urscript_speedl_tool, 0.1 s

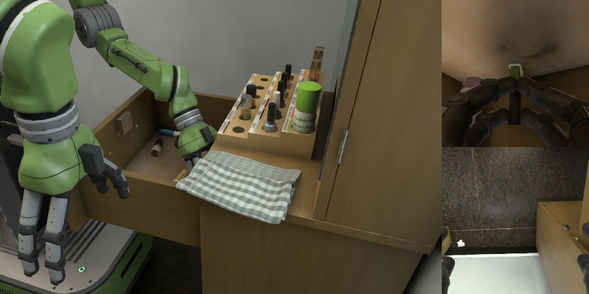R -181 353 321, 0 100 0, 31 0 95, 126, tips 19 -74 146, 18 74 147, -18 74 146, -18 -74 147. L 4 513 575, 43 76 -48, 73 1 68, 0, tips 19 8 146, 18 -5 146, -18 -13 147, -18 12 147. Base. Camera 564, 1 57 82, 100 -1 0

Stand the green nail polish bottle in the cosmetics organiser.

speedl(in_tool([0.000, 0.000, 0.000, 0.00, 0.00, 0.00]), a=5) # right
rq_move(0) # right
set_thumb([0.000, 0.000, 0.000]) # right
set_index([0.000, 0.000, 0.000]) # right
set_middle([0.000, 0.000, 0.000]) # right
set_ring([0.000, 0.000, 0.000]) # right
speedl(in_tool([0.027, -0.024, -0.035, 0.00, 0.00, 0.00]), a=5) # left
rq_move(255) # left
set_thumb([0.000, 0.000, 0.000]) # left
set_index([0.000, 0.000, 0.000]) # left
set_middle([0.000, 0.000, 0.000]) # left
set_ring([0.000, 0.000, 0.000]) # left
set_base([0.000, 0.000, 0.00])
